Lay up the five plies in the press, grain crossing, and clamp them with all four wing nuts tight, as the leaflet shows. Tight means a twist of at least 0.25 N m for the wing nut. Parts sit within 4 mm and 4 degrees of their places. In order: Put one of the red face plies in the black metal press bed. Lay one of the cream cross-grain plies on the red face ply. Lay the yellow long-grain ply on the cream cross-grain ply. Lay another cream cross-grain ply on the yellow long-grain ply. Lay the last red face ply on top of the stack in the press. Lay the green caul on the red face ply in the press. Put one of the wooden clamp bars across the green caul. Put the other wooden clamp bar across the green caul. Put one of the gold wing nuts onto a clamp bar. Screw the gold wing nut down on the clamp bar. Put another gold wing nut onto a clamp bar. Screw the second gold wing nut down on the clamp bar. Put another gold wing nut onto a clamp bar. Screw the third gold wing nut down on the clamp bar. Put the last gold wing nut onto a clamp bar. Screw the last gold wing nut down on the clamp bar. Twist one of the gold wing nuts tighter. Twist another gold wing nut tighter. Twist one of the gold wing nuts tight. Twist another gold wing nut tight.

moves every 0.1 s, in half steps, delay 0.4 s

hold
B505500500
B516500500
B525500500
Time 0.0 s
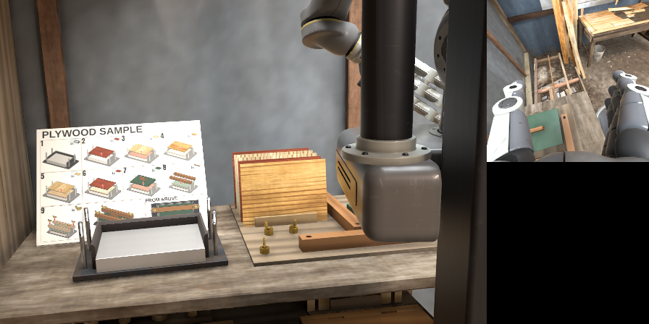C512 R601529517585553497488513402152t500408676i530590678m500590678r470590678e566421456

B525500501
B515500501
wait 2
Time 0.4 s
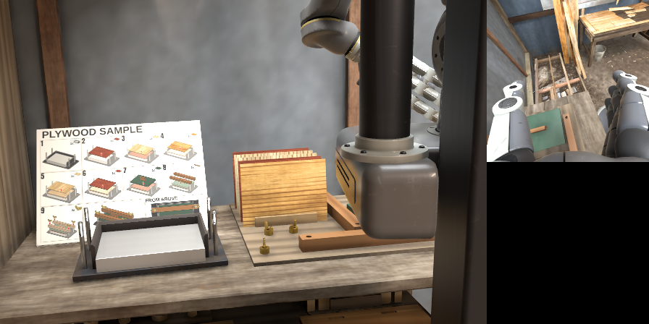C512 R602529523585553497488514402152t500408676i530590678m500590678r470590678e566420462

hold
hold
hold
hold
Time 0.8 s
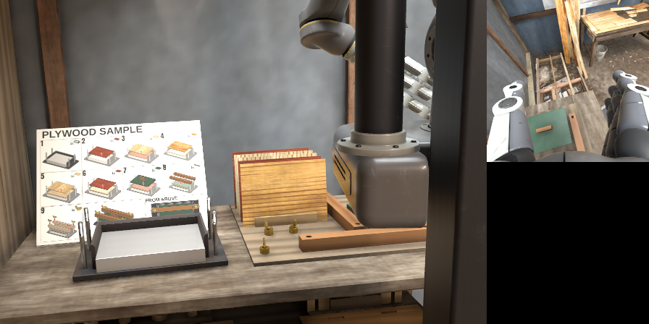C512 R602529526585553497488514402152t500408676i530590678m500590678r470590678e566421466

hold
hold
R487502512501514504500t500506500i500494500m500494500r500494500
R473506521500530508500t500512500i500488500m500488500r500488500
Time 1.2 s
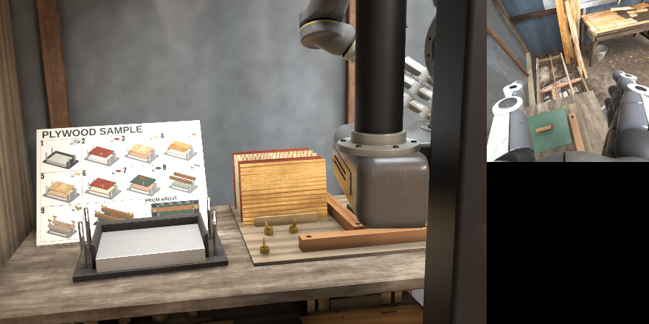C512 R602529527585553497488513402152t500408676i530590678m500590678r470590678e566421466

R468508526500534510500i500489500m500489500r500489500
R468508526502534511500t500509499i500490499m500490499r500490499
R469506522504534509500t500507499i500489499m500490499r500490499
R469508522505534507500t500507500i500489500m500489500r500489500
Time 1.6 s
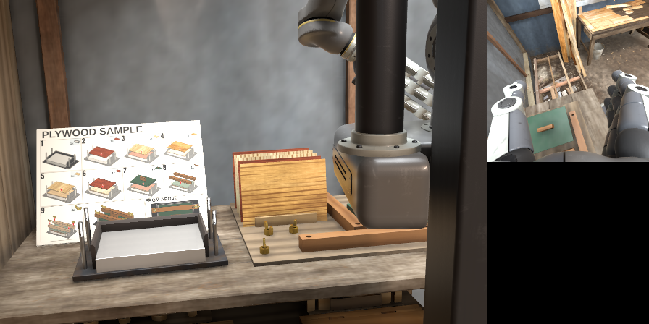C512 R600530528583555491481514403152t500411677i530586679m500586679r470586679e566421467

R469508524507534507500t500507500i500488500m500488500r500488500
R470508525507534507500t500507500i500487500m500487500r500487500
R473506523509532508500t500508500i500488500m500488500r500488500
R473506523509532506500t500508499i500488500m500488500r500488500
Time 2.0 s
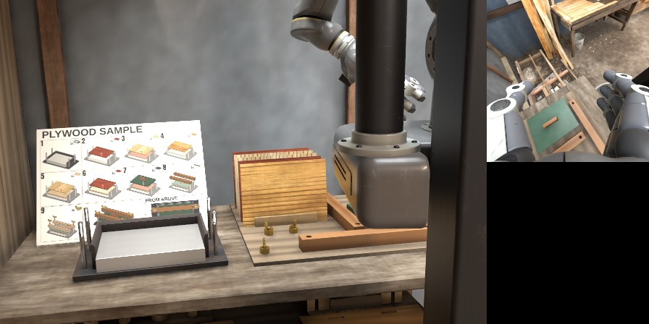C512 R591532534572561469452513413122t500424676i530569678m500570678r470570678e564430479

R471506523509534506500t500509499i500488500m500488500r500488500
R469508522509534508500t500510500i500488500m500488500r500488500
R469508520509534508500t500511500i500488500m500488500r500488500
R471506521509534508500t500512500i500488500m500488500r500488500
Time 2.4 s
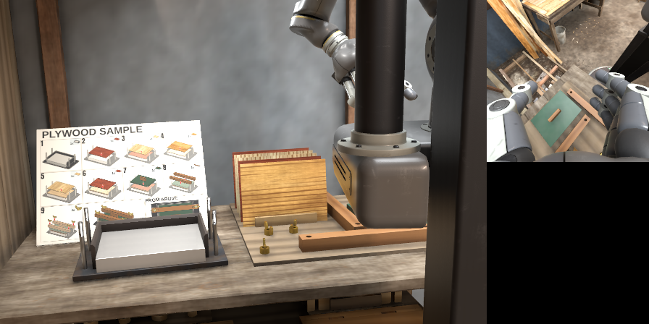C512 R584533539559567456431515430099t500432676i530555678m500555678r470555678e564437487

R471506521509534508500t500511500i500488500m500488500r500488500
R471508523509532508500t500512500i500488500m500488500r500488500
R471508523509532508500t500512500i500488500m500488500r500488500
R471508521509534508500t500512500i500488500m500488500r500488500
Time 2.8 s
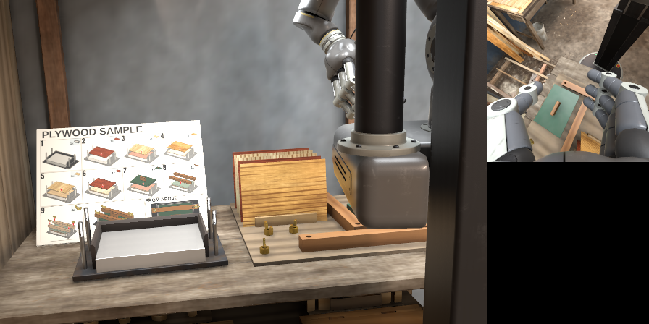C512 R577535543545573447415515449077t500442676i530542678m500542678r470542678e565441491

R471506521509534508500t500512500i500488500m500488500r500488500
R469506520509534508500t500512500i500495500m500495500r500495500
R469506520509534506500t500512500i500495500m500495500r500495500
R472506519509534506500t500512500m500497500r500497500
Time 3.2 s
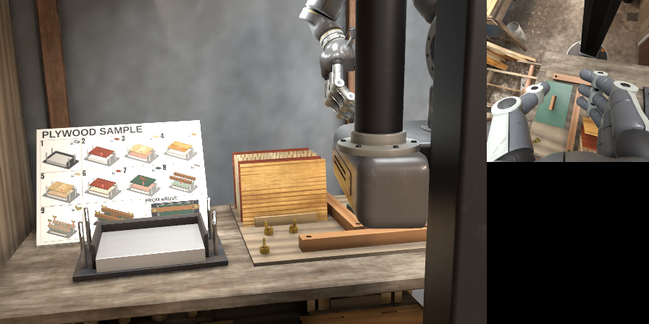C512 R569537548524579443404512476046t500457676i530526678m500526678r470526678e568447496

R472508519509534508500t500512500
R471508521511534508500t500503499i500497499m500498499r500498499
R471508521511534504500t500509496i500494498m500494498r500494498
R470506518510534502500t500503500i500499500m500499500r500499500
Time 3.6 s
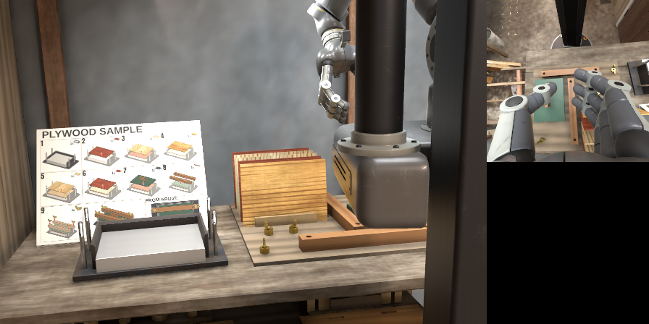C512 R562538553506583444400508502025t500471676i530518678m500518678r470518678e570449498

R468506518510534502500t500509498i500497499m500497499r500497499
R469508520510534500500t500514496i500494498m500494498r500494498
R470506518511534498500t500498501i500502501m500502501r500502501
R468506518511534496500t500496503
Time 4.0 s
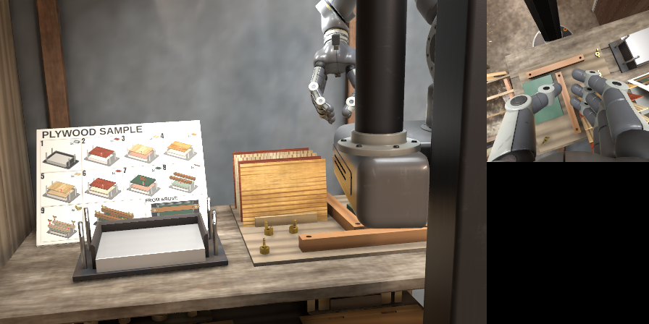C512 R556540557491586450403504525013t500478674i530514677m500515677r470515677e572449498

R468506518509534494500t500494503i500506502
R470506518509534494500
R467506520509534494500
R468506518509534494500m500501500r500501500
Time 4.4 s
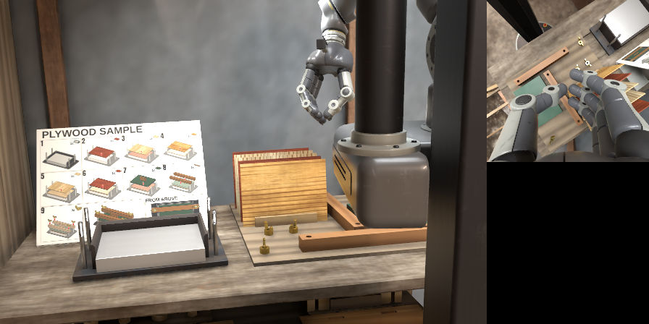C512 R548542561480589460413503550005t500485673i530513677m500513677r470513677e572447497

R468508518511534494500
R467506520511534494500
R468506518509532494500
R468508518509532494500
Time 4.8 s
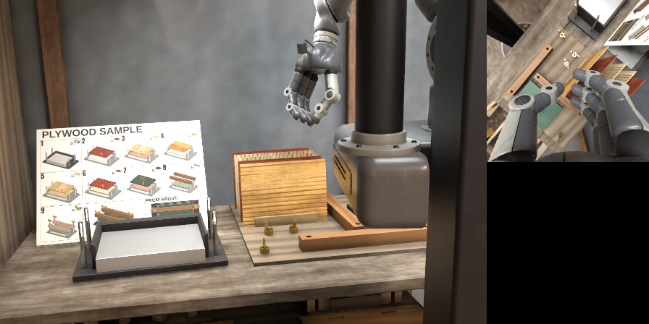C512 R540544566475593473432503573012t500481676i530517678m500516678r470516678e567443493

R467506520509534494500
R466506517509534496500
R466506517511534494500
R468510518509532494500
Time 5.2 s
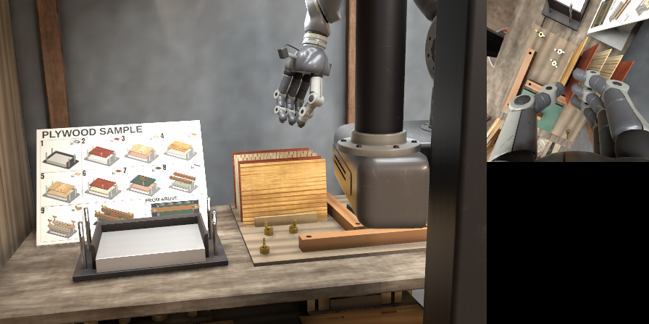C512 R533545571474596486453500588013t500481676i530517678m500517678r470517678e562441490

R474516515507526495500
R482524511507518497500
R491518504504510499500
hold
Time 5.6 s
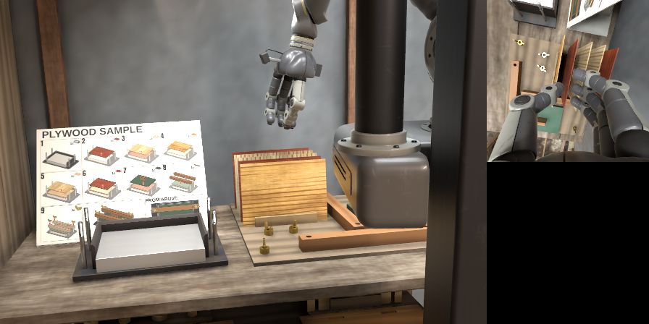C512 R525547575477597499477496597013t500481676i530517678m500517678r470517678e556439487

hold
R502526500502500488500
R500554500502500478500
R496564497503502476500e444532503
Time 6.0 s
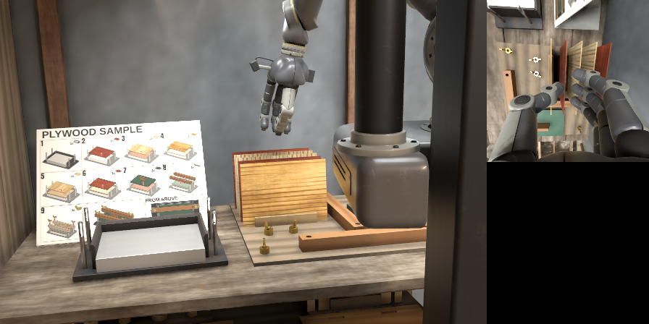C512 R523551576478598504486493599013t500481676i530517678m500517678r470517678e553440486

R498558498505502476500
R503546496504500482500
R502536498502500490500
R502532498
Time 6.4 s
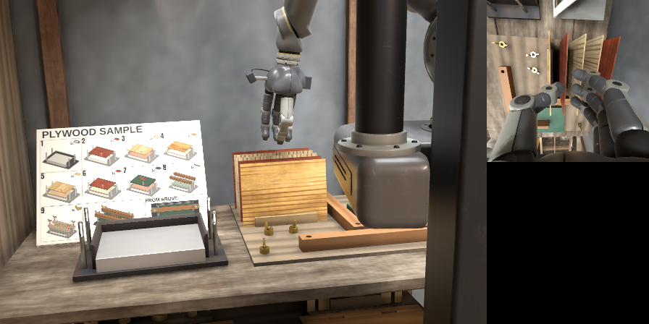C512 R523560576490599505486494599013t500481676i530517678m500517678r470517678e546444487

R499526496
R499524496
R501524496
hold
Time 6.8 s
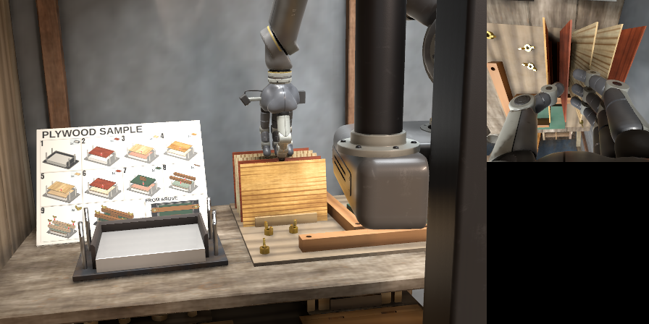C512 R524569576499600507486493599013t500481676i530517678m500517678r470517678e540449488

R500504500
hold
hold
Rt500504500i500496500m500496500r500496500
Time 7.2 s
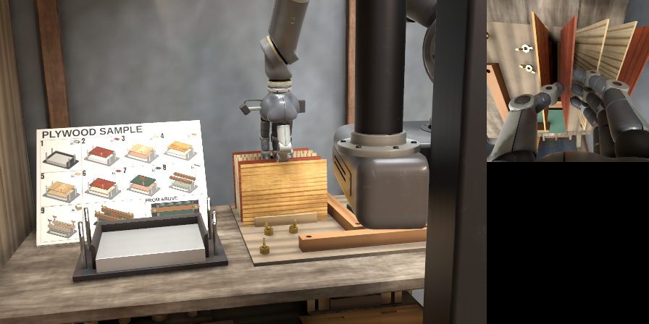C512 R524573575499600507486493599012t500481676i530517678m500517678r470517678e539451489

Ri500495500m500495500r500495500
Rt500504500i500495500m500495500r500495500
Rt500504500i500494500m500495500r500495500
Rt500504500i500494500m500495500r500495500
Rt500504500m500495500r500495500
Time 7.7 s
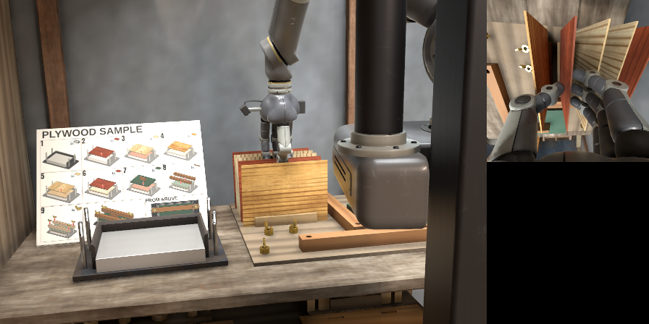C512 R523574575499600507486493599008t500483676i530514678m500514678r470514678e539451489

Rt500504499i500498499m500498499r500498499
Rt500514493i500493496m500494496r500494496
Rt500523488i500488494m500489494r500489494
Rt500524486i500487493m500488494r500488494
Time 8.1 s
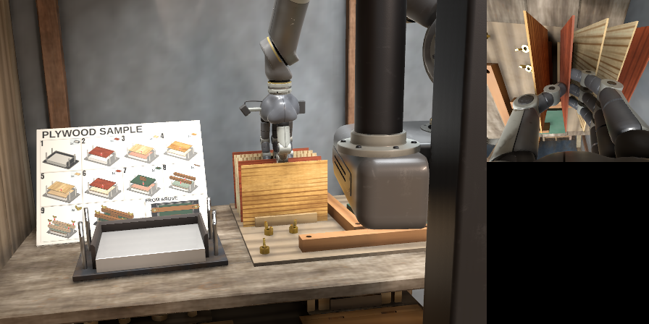C512 R523573575499600507486493599000t500486676i530509679m500509679r470509679e539451489

Rt500524487i500487494m500487495r500487495
hold
Rt500523488
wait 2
R500470500
R500440500502500500500
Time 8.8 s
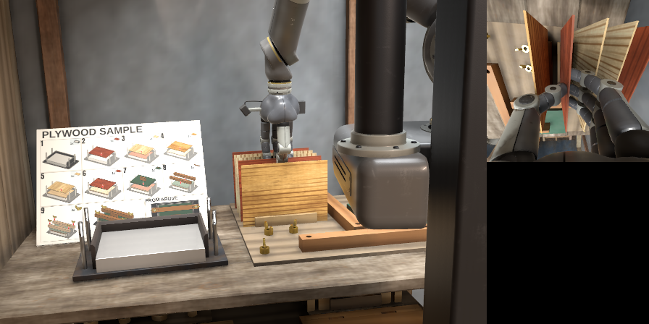C512 R523574575499600507486493599000t500488675i530508678m500508678r470508678e539451489

R502422490510500502500
R504416478518500502500
R504408470524500503500
R503404464526500503500
R500410461526500503500
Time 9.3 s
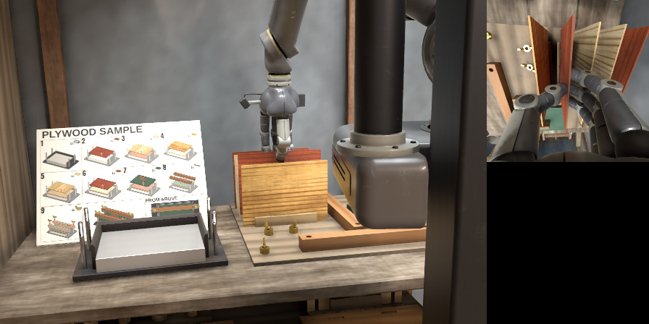C512 R523565575499600509486491599000t500488675i530508678m500508678r470508678e541444484

R494418462524500503500
R480432459522500502500
R468448457518500502500
R452466453514500501500
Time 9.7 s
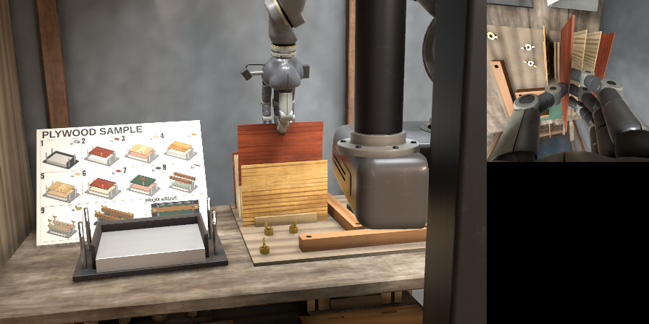C512 R524547570496597525486475596000t500488675i530508678m500508678r470508678e545430470

R438480453512500500500
R425496450510500500500
R417506446508500500500e458502457
R413514445506498499500
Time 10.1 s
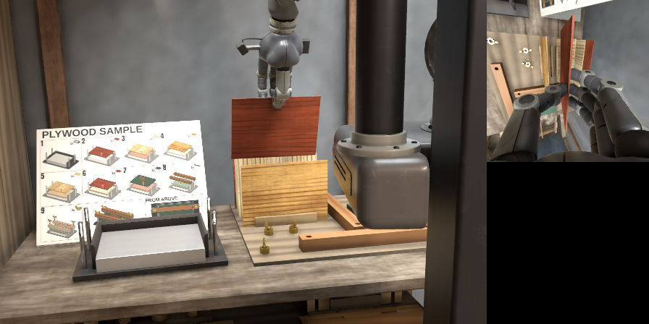C512 R520532561493591541487458590000t500488675i530508678m500508678r470508678e550418451

R413516447506498499500
R417520448506500501500
R415524448508498502500
R417528448508498502500
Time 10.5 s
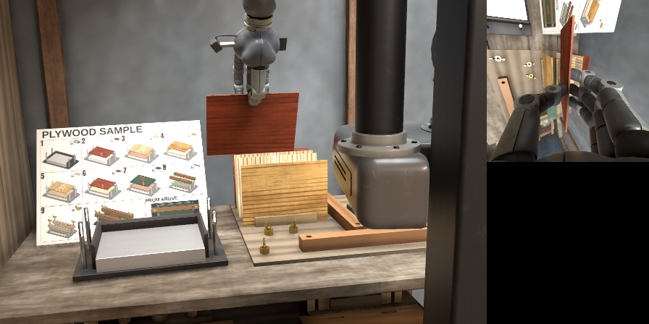C512 R502530548492587549487450586000t500488675i530508678m500508678r470508678e542417438

R417530448508498502500
R417532448506498501500
R417532448506498501500
R419532449508500502500
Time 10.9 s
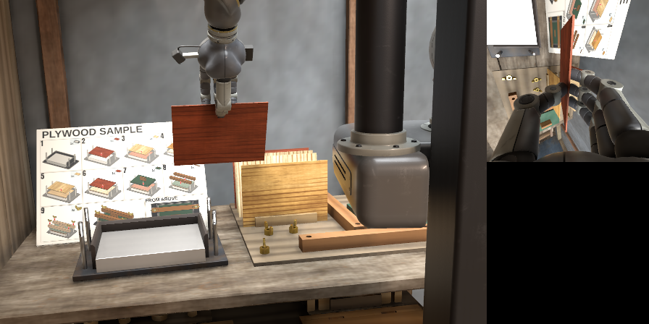C512 R483535537491584553486446583000t500488675i530508678m500508678r470508678e531421430

R419530449508498502500
R423530449506498501500
R433530458506498501500
R458538475
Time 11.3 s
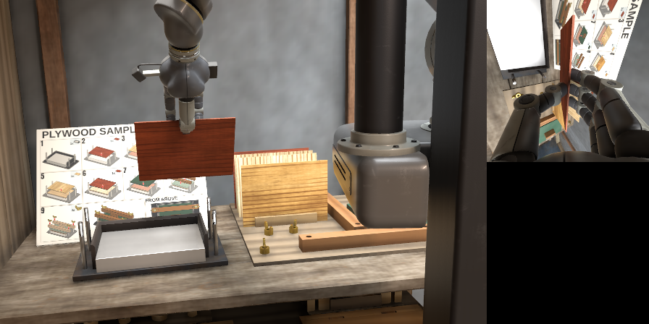C512 R465542525490581557486442580000t500488675i530508678m500508678r470508678e518430419

R486546491502500500500
R500550500
R502546500
R502528498
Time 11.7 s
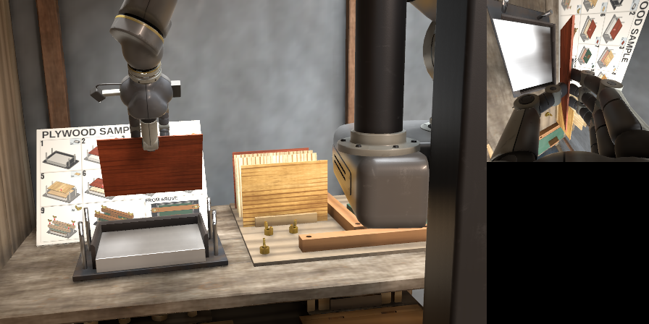C512 R450548516489579561486438578000t500488675i530508678m500508678r470508678e510437412

hold
hold
hold
R500516500504500501500
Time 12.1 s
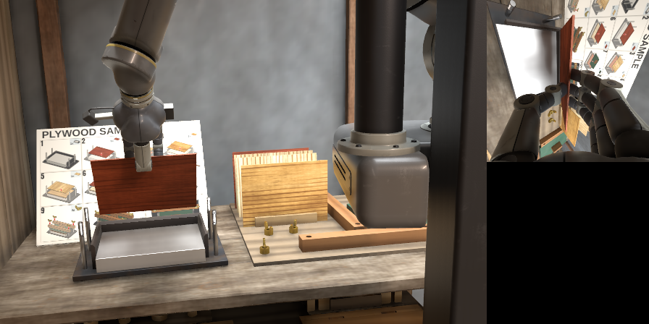C512 R448559514489578561486438577000t500488675i530508678m500508678r470508678e503445410

R498530500508500502500
R498532498
R500526498e486520497
R504526501e489516502
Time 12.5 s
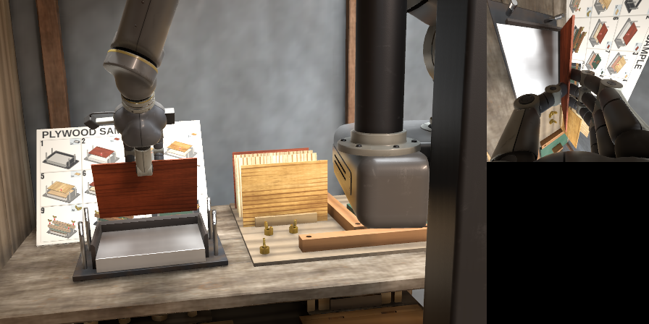C512 R448560514489578562486437577000t500488675i530508678m500508678r470508678e503446409

R500524500e489516502
R498514498e494510501
R500504498e498504500
R502500500
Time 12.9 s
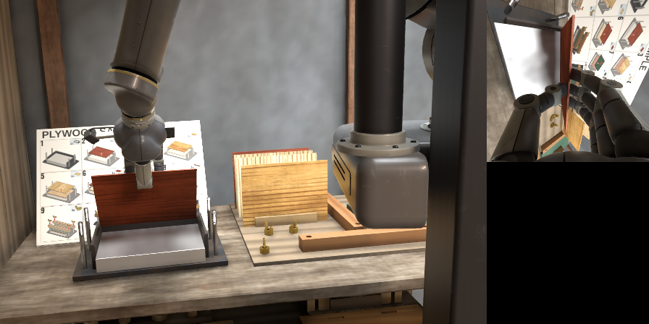C512 R448567514489576564487435575000t500488675i530508678m500508678r470508678e499452408

hold
hold
Re502494509
Re505488515
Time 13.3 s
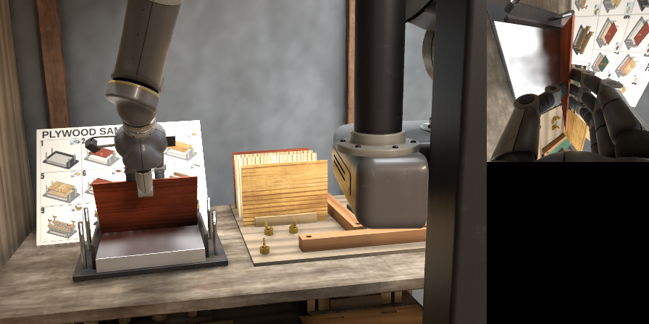C512 R448570514489576564486435575000t500488675i530508678m500508678r470508678e498453407

Re507486518
Re508486520
Re508486520
Re508488522
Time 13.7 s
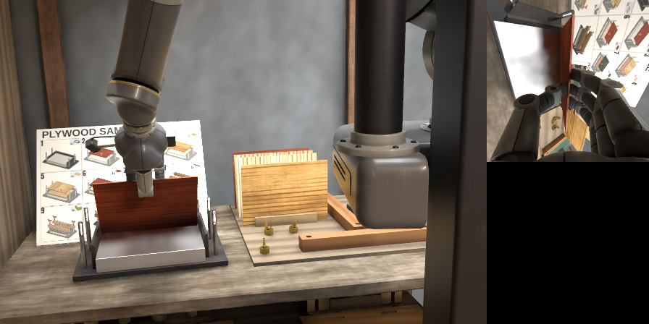C512 R448570514488576564486435575000t500488675i530508678m500508678r470508678e499452409

Re508486522
Re509486524
Re509486526
Re510486529
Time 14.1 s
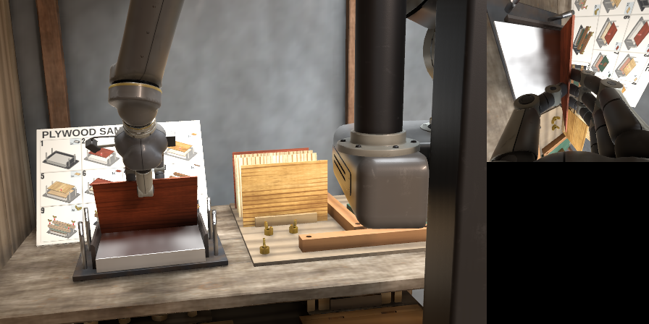C512 R448570514489576564487435575000t500488675i530508678m500508678r470508678e500449414

Re512486531
Re514486533
Re513486535
Re513488535
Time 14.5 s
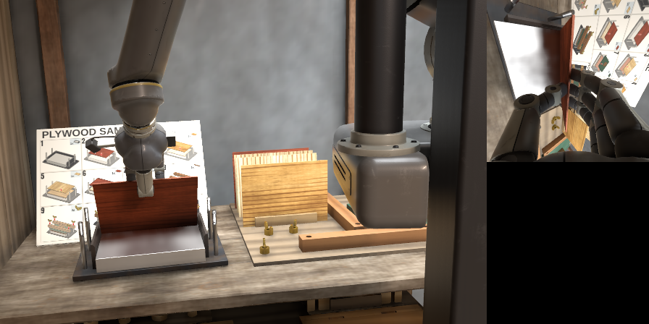C512 R448570514489576564486435575000t500488675i530508678m500508678r470508678e502446419

Re515488538
Re516488542
Rt500521489i500489496m500489495r500488495e517490544
R502504498496500499500t500510496i500495498m500495498r500495498
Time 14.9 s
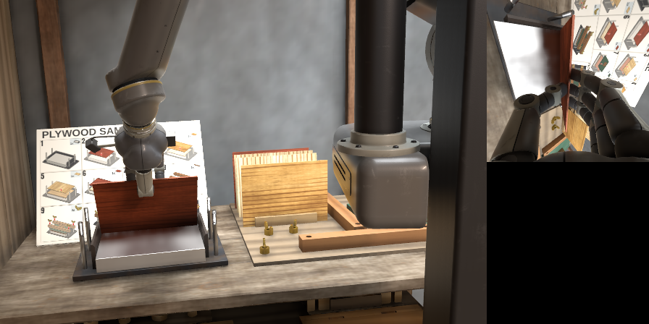C512 R448570514488576564486435575000t500488675i530508678m500508678r470508678e504443425

R501508496492498498500t500499500i500501500m500501500r500501500e512496531
R501518486492498498500t500498500i500502500m500502500r500502500
R504528478t500497500i500503500m500503500r500503500
R506536473t500497500i500503500m500504500r500504500
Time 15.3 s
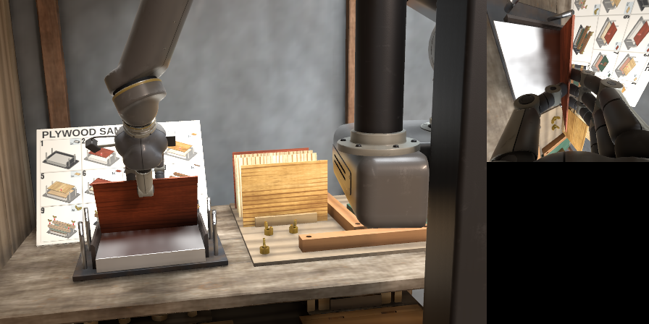C512 R448570514489576564486435575000t500488675i530508678m500508678r470508678e508441435

R506540471t500490500i500510500m500510500r500511500
R507544475t500486500i500514500m500514500r500515500
R505546476m500512500
R505544476t500492500i500508500
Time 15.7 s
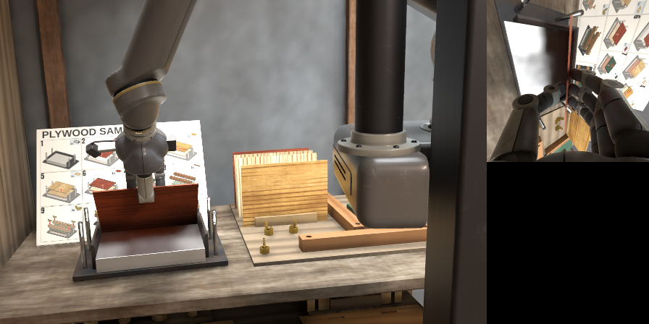C512 R449575511489579560485439578003t500485675i530511678m500511678r470511678e507442436

R504542480
R503538486
R502534490
R504524482
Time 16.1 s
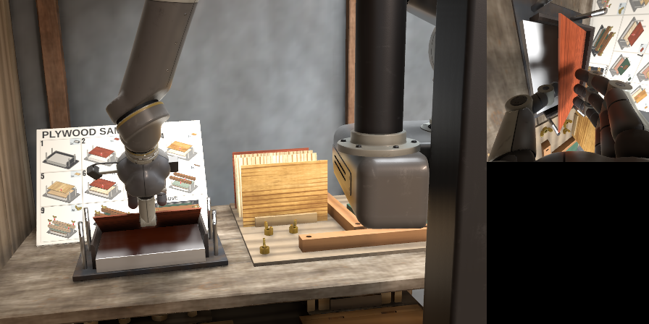C512 R450585505489579560485439578028t500472676i530524678m500524678r470525678e501448431

R506514469
R506510471
R503512484
R501514496t500501500
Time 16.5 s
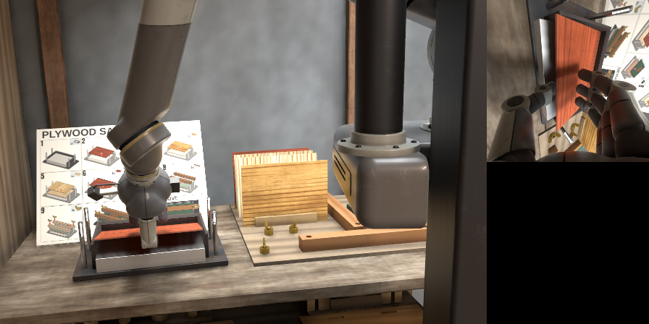C512 R450593502489579560485439578033t500470676i530527678m500526678r470526678e497453428

R500514500
R500508502
R499502504
R499500506
